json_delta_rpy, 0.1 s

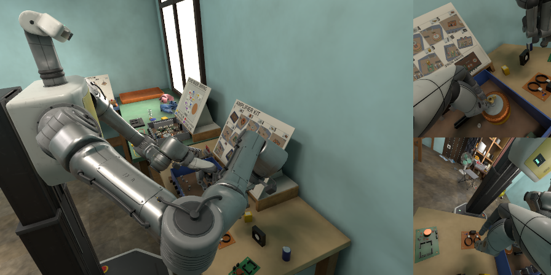R 466 -340 124, 0 1 -100, -86 50 0, 6, tips 16 34 135, 17 66 135, 7 47 80, -11 43 71. L 472 -138 76, 4 -20 -98, -97 24 -9, 0, tips 17 -40 134, 18 -57 136, 7 -49 67, -11 -47 60. Base. Camera 214 -849 684, 31 84 -44, 92 -38 -8

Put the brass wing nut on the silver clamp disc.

{"right": {"grip": 0.07}, "left": {"thumb": {"thumb_x": -0.3, "thumb_y": 1.6, "thumb_z": 0.2}, "index": {"index_x": -0.2, "index_y": -1.1, "index_z": 0.0}}}
